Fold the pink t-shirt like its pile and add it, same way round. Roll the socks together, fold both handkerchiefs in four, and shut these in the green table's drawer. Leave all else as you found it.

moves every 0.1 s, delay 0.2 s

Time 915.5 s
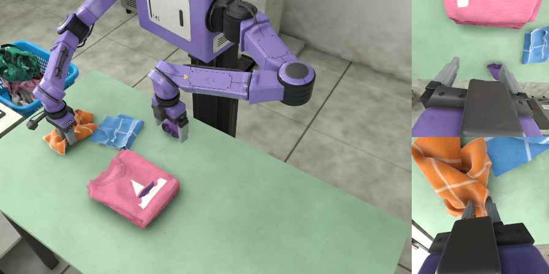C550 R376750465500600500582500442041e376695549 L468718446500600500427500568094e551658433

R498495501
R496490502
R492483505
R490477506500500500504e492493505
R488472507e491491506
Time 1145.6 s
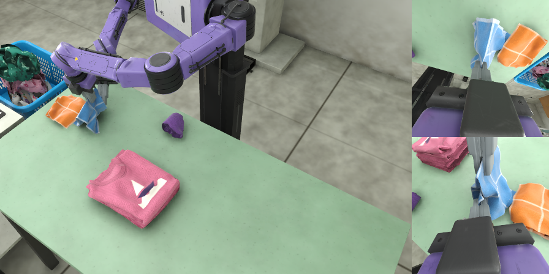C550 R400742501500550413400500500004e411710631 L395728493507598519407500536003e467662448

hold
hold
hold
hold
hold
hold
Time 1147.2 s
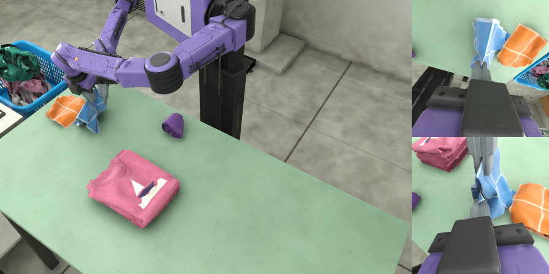C550 R400742501500550413400500500004e411710631 L395728493507598519407500536003e467662448

R502502500501499500500
R502503500502499500500 L497499502
R503504500503499500500 L497499502
R503505501503499500500 L496499502
R504504501 L496498502
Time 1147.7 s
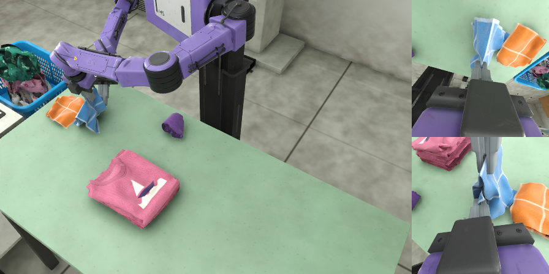C550 R401743501500552414400500499004e411710631 L394728494507598519407500536003e466661449

R504505501502499500500 L495498501
R504505501503498500500 L495498501
R504505501503498500500 L496498502
R503504501503498500500 L496498502
R504505500503499500500 L495498502
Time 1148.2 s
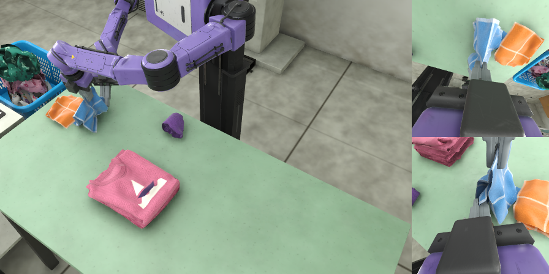C550 R402745501502555416400500497004e410710630 L392727494507598519407500536003e465661451

R504505500503499500500 L495498501
R504505501 L496497501
R504505501502498500500 L496497500
R504505502502498500500 L496496500
hold
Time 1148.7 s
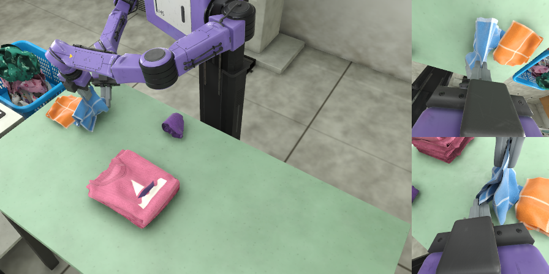C550 R403746501503557418400500496005e410711629 L391727495508598519407500537003e463661452

R503503501
L498497499
hold
hold
hold
hold
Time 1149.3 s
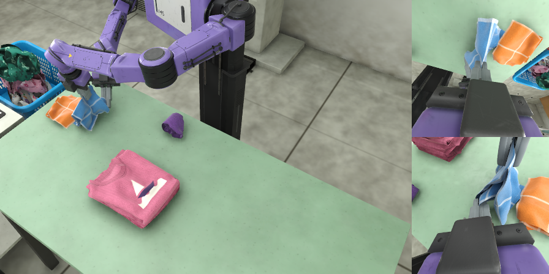C550 R403747501504558419400500496005e409711629 L391727496508598519407500537003e463661453

hold
hold
hold
hold
hold
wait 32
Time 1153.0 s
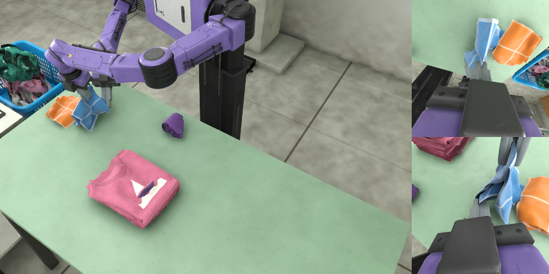C550 R403747501504558419400500495004e409711629 L391727496508598519407500537003e463661453

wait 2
R503501501 L498497499
R502501501 L499497499
R501500501 L500498498
R501499500 L500498498
R501499500 L501499498
R501499500501499500510
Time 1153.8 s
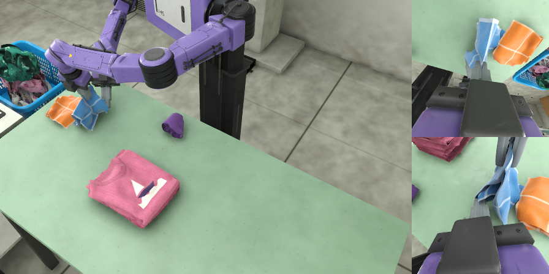C550 R403747501504558419400500496002e409710629 L391727495508598519407500537003e463661452

R501499500501500500507
hold
R500499500500500501497
hold
R500500500500500500507
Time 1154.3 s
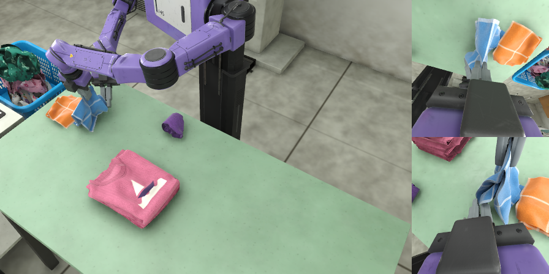C550 R403746501504559419400500495002e409710629 L391727495507598519407500536003e464661452

hold
hold
R500500500499500500506
hold
R500500500500500500507
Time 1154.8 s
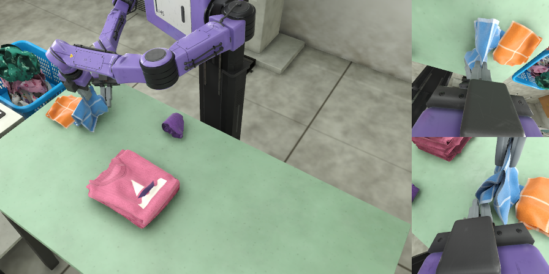C550 R403746501504559419400500495014e409710629 L391727495507598519407500536003e464661452

hold
R500499500500500500504
hold
R500499501499500500500
R500496504497501500500
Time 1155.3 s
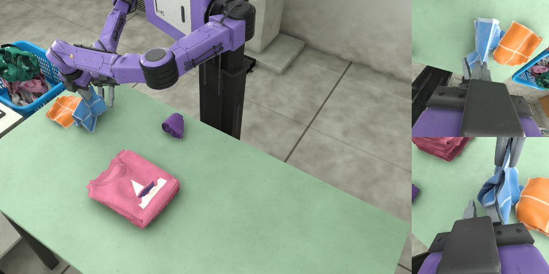C550 R403746501504559419400500495025e409710629 L391727495507598519407500536003e464661452

R500493507495502500500
R501490510493503500500
R500487512491504501503
R500485513489505500500
R499484514488505500503
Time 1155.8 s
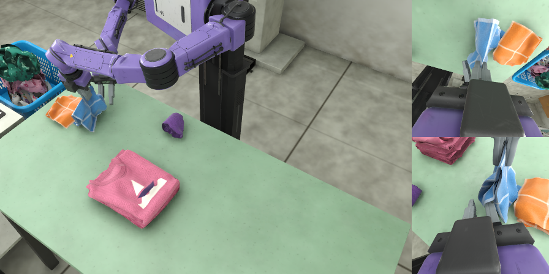C550 R403743504502553415400500498025e411707635 L391727495507598519407500536003e464661452

R500484515488505500500
R500485515488505501500
R500486513489505501500
R499488511491504500500
R500492507494503500500
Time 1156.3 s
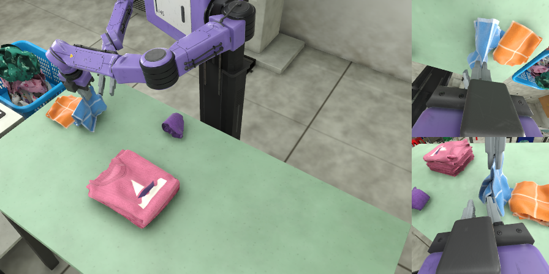C550 R403736510495537407400500506030e418701644 L391727495507598519407500536003e464661452

R500497503
hold
hold
hold
R500504499502499500500
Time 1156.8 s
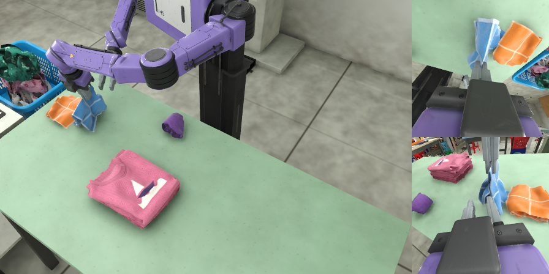C550 R403734513491531405400500509030e420700646 L391727495507598519407500536003e464661452

R499509498504499500497
R499513497506498500500
R499515496507497499500
R499516495507497499500
R498516495507497499500
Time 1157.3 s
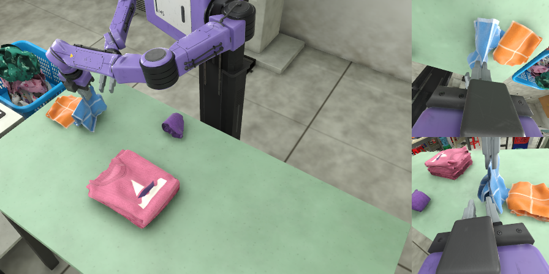C550 R402738512494536407400500507027e418701644 L391727495507598519407500536003e464661452

R499513494506498500500
R499510494504499500497
R499507492
R499505490
R500505488
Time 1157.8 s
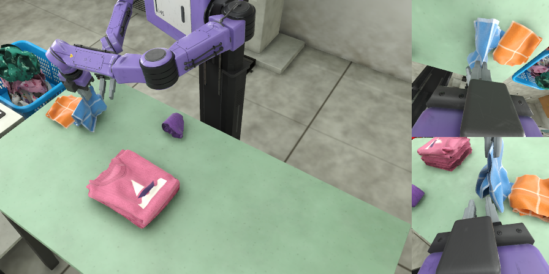C550 R402743509496543410400500504024e415704640 L391727495507598519407500536003e464661452

R500503486
R501502487
R500501489
R499500492
R498499495
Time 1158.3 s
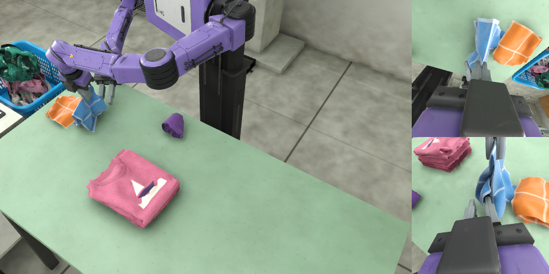C550 R402745503496543410400500504024e416709635 L391727495507598519407500536003e464661452

R497496497
R497492497
R497489498
R497488498
R497488499
